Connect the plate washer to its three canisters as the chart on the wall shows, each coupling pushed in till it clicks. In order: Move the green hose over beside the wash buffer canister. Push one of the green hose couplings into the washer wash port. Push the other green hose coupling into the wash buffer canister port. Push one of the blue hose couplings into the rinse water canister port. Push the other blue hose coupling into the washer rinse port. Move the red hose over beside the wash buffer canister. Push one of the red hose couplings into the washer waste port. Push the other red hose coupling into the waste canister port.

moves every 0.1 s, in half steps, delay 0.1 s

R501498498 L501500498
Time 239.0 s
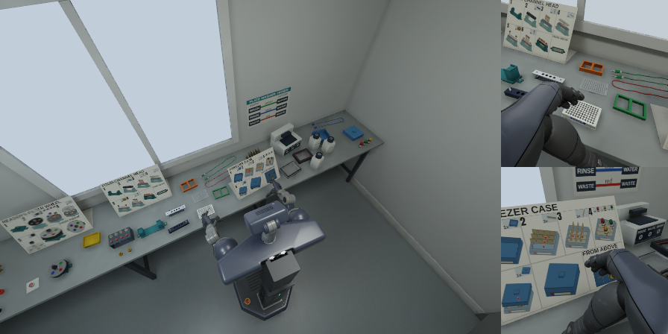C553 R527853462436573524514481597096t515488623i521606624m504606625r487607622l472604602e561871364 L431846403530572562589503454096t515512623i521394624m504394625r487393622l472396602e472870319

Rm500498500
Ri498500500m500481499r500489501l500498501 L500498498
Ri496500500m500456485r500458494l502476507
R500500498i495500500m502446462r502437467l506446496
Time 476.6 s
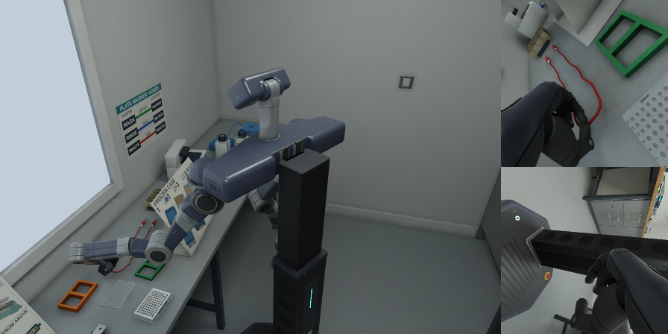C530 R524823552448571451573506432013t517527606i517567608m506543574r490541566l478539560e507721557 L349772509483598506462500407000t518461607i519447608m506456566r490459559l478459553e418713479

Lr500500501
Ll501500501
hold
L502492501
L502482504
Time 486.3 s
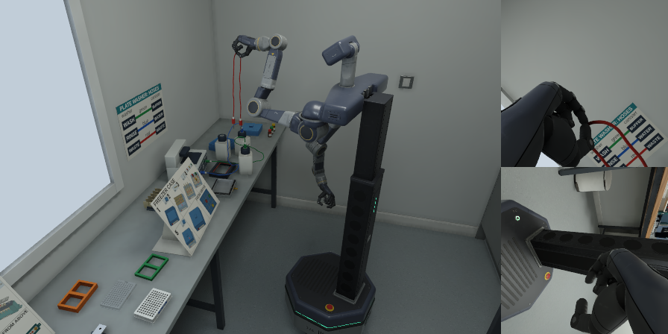C530 R604824685460570441586506450013t517527606i517567608m506543574r490541566l478539560e586721687 L480595685432570524559571460000t518462607i519448608m507456568r490459560l479460555e507648644

B508431514
B507433513
B507434513
B507435513
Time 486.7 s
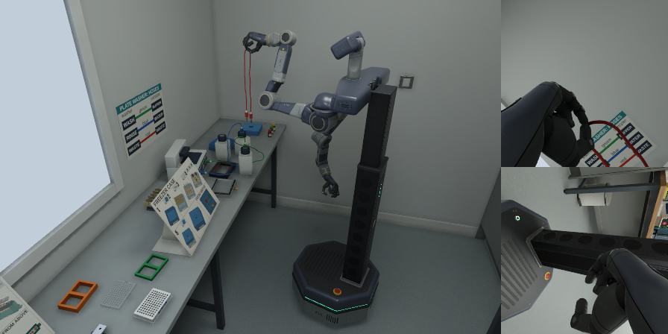C530 R614824710463570440588506453013t517527606i517567608m506543574r490541566l478539560e597721713 L490595705432570521560571462000t518462607i519448608m507456568r490459560l479460555e521648667

B507437513
B506439512
B506442511
B506444511
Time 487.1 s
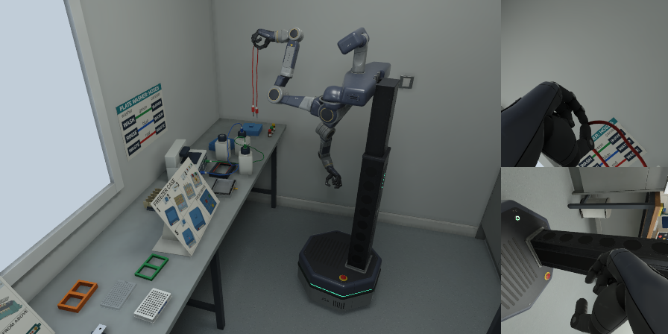C530 R625824738465570438590506457013t517527606i517567608m506543574r490541566l478539560e607721738 L502595728431570518562571465000t518462607i519448608m507456568r490459560l479460555e532648689

B506446511
B506449510
B505452510
B505455509
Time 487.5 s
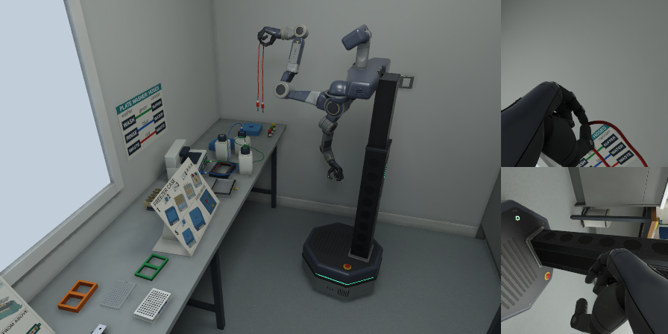C530 R632824757467570437591506459013t517527606i517567608m506543574r490541566l478539560e614721759 L509595743430570516563571467000t518462607i519448608m507456568r490459560l479460555e541648708

B504458508
B504461508
B504464507
B504468506
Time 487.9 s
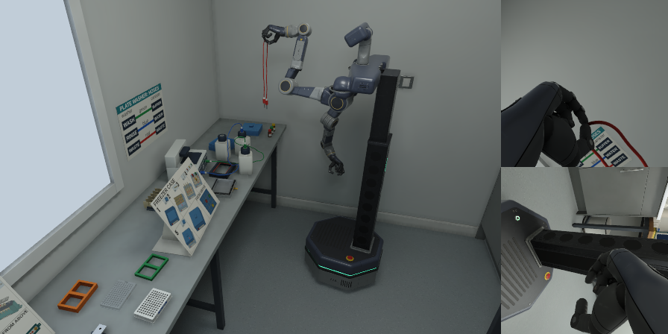C530 R638824777469570436592506462013t517527606i517567608m506543574r490541566l478539560e620721776 L515595760430570514564571469000t518462607i519448608m507456568r490459560l479460555e548648723

B503472506
B502476505
B502479504
B502483503
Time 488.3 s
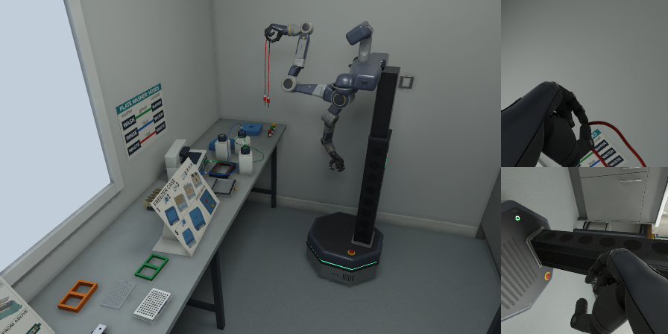C530 R641824789470570435593506464013t517527606i517567608m506543574r490541566l478539560e623721788 L519595770429570513564571470000t518462607i519448608m507456568r490459560l479460555e552648733

B501487503
B500491502
B500495501
hold
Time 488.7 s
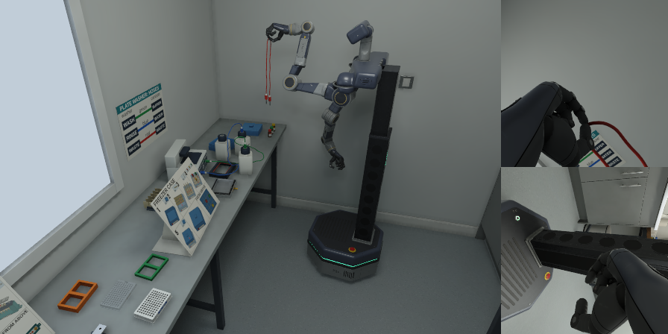C530 R643824795471570435593506465013t517527606i517567608m506543574r490541566l478539560e625721793 L521595774429570512564571471000t518462607i519448608m507456568r490459560l479460555e555648738

hold
hold
hold
hold
